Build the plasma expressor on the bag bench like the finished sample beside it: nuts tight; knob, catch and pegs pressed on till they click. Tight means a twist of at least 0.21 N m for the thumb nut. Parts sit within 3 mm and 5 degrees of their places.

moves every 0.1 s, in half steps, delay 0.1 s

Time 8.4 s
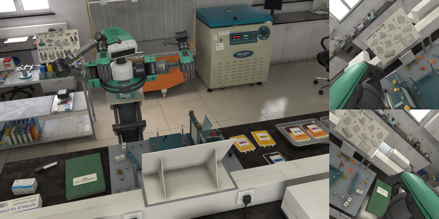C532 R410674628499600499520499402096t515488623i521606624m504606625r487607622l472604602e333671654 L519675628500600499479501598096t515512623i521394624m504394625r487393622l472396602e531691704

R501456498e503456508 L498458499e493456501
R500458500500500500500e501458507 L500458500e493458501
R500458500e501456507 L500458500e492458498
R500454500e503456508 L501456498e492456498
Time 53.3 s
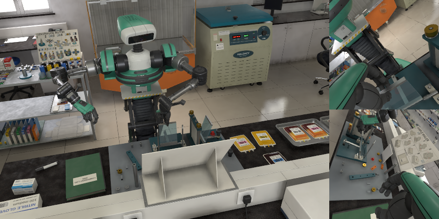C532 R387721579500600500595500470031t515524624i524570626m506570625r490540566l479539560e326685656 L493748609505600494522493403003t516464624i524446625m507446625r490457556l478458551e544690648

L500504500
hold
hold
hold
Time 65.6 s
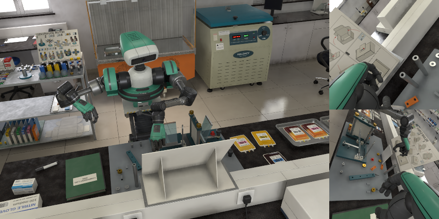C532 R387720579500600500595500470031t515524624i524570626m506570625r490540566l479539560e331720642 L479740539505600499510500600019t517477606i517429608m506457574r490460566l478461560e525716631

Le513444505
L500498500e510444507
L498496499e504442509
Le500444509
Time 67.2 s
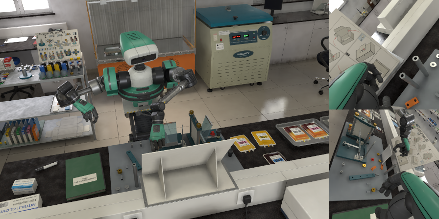C532 R387720579500600500595500470031t515524624i524570626m506570625r490540566l479539560e331719643 L479742539505600499509500600019t517477606i517429608m506457574r490460566l478461560e525688635

L499594497501500503500e500536491
L500612500e498542490
L504620502e498550490
L504622505e497556489
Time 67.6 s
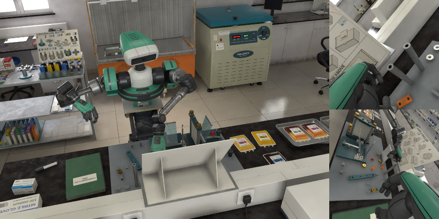C532 R387720579500600500595500470031t515524624i524570626m506570625r490540566l479539560e331720642 L479762539504600500509500600019t517477606i517429608m506457574r490460566l478461560e525695633

L506614505e497560492
L504596505e498562495
L503578504
L499558502
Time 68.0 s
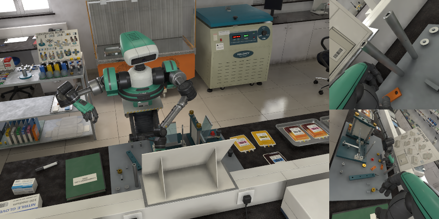C532 R387719579500600500595500470031t515524624i524570626m506570625r490540566l479539560e331720642 L480783539504600500509500600019t517477606i517429608m506457574r490460566l478461560e524707631

L499542502
L499522502
L500508500
hold
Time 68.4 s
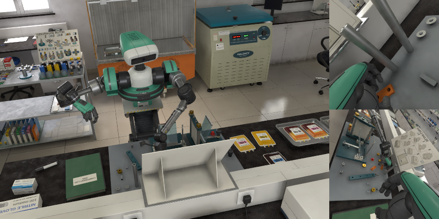C532 R387720579500600500595500470031t515524624i524570626m506570625r490540566l479539560e331719643 L480791539504600500509500600019t517477606i517429608m506457574r490460566l478461560e523713631

hold
hold
L500512500
L498524499
L498532499
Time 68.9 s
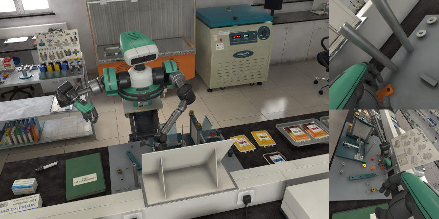C532 R387720579500600500595500470031t515524624i524570626m506570625r490540566l479539560e331719643 L480793539504600500509500600019t517477606i517429608m506457574r490460566l478461560e523713631

L500524500t500498500i500503500
L500516500t500495500i500505500
hold
Li500505500
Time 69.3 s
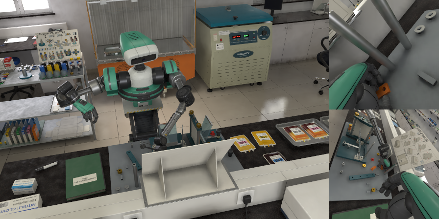C532 R387719579500600500595500470031t515524624i524570626m506570625r490540566l479539560e331719643 L480796539504600499509500600015t517474606i517431607m506457574r490460566l478461560e521717631

hold
Lt500499500i500504500
Lt500498500i500504500
Li500504501
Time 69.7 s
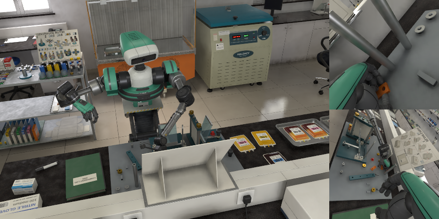C532 R387720579500600500595500470031t515524624i524570626m506570625r490540566l479539560e331719643 L480796539504600499509500600012t517472606i517434607m506457574r490460566l478461560e521717630

Lt500497500i500504501
L501504503i501504501
Lt500501500i500501500
Lt501499499i501503499m500500499r500500499l501500499
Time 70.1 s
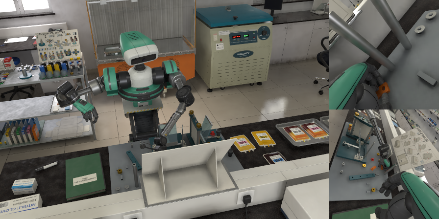C532 R387720579500600500595500470031t515524624i524570626m506570625r490540566l479539560e331719643 L480796539504600499509501600009t517470606i518436608m506457574r490460566l478461560e521717631

Lt501496498i501505498m500500497r500500497l501500497
Lt501495498
L498502504t501494498i501506498m500500497r500500497l501500497
L498488504m500500497r500500497l501499497
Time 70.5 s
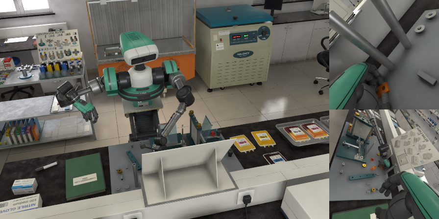C532 R387720579500600500595500470031t515524624i524570626m506570625r490540566l479539560e331719643 L480796539504600499509500600008t517470606i518436607m506457572r490460564l479461557e521717631

L496468507500496500500m500500497e507472499
L493442517500488500500m500500497r500500497l500500498e515450501
L490426533501480498500m500500497r500500497l500500498e523440508
L493416553503470499500e536448512
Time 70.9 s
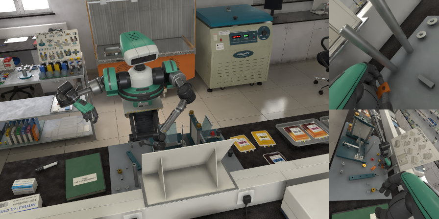C532 R387720579500600500595500470031t515524624i524570626m506570625r490540566l479539560e331720642 L479789541504600499504500600008t518470606i518437607m506457568r490460560l479460554e523712631

L502410566502462501500m500500497r500499497l500499498
L525408574500450500500
L545404578500442500500
L562406580503436499500t500495498m500499498r500499499l500499499
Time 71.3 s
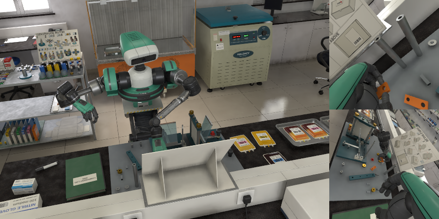C532 R387720579500600500595500470031t515524624i524570626m506570625r490540566l479539560e331720642 L481772554504600500475501597008t518470606i518437607m506457565r490459557l479459552e531700634

L569410583503434499500e541438537
L567414589503430499500e531442536
L560420597503428499500m500499499r499498499e528446537
L549434609503428499500e520450535
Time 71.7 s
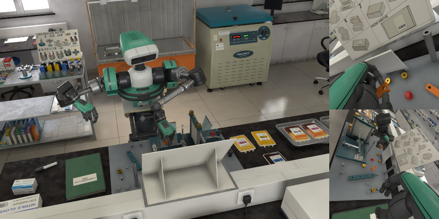C532 R387719579500600500595500470031t515524624i524570626m506570625r490540566l479539560e331719643 L494755571503600501435501576008t518470606i518437607m506456563r490459557l478459551e540688641

L545440613503428499500e519452537
L542456614503430499500e520464535
L543470604504434500500e515460537
L546496580504440500500e507462531
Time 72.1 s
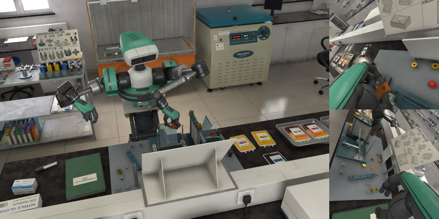C532 R387720579500600500595500470031t515524624i524570626m506570625r490540566l479539560e331720642 L502744593501600501407501538009t518470606i518437607m506455563r490457556l478459551e545680649

L550522555503448499500
L553560532503452499500
L553590519503454499500
L547606504503458499500e506548476
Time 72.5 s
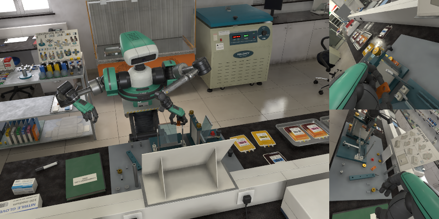C532 R387719579500600500595500470031t515524624i524570626m506570625r490540566l479539560e331720642 L512751604500600503400500503009t518470606i518437607m506455563r490457556l478459551e548677653

L535606498502464501500e497548471
L522592493500474500500e498548474
L511574492500482500500e497548476
L505556494500490500500
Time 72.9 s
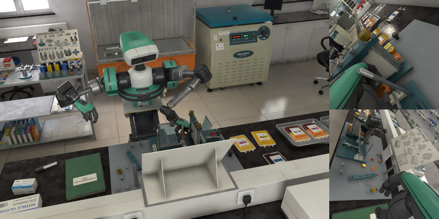C532 R387720579500600500595500470031t515524624i524570626m506570625r490540566l479539560e331720642 L519771603500600504402501480009t518470606i518437607m506455563r490457556l478459551e548687648

L504540497
L501520498
L500508500
hold
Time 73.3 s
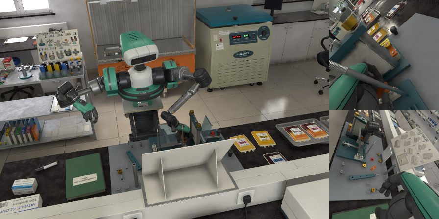C532 R387720579500600500595500470031t515524624i524570626m506570625r490540566l479539560e331720642 L519778602500600504403501477009t518470606i518437607m506455563r490457556l478459551e548693646

hold
L500498500
hold
hold
L500498500
hold
L500498500
L500498500
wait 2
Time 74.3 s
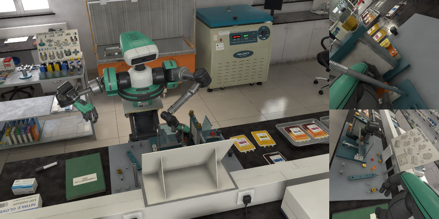C532 R387720579500600500595500470031t515524624i524570626m506570625r490540566l479539560e331720642 L519778602500600504403501477009t518470606i518437607m506455563r490457556l478459551e548692646

L499500502497502501500
L496502503497504501500
L496504503499504502500
L499506502
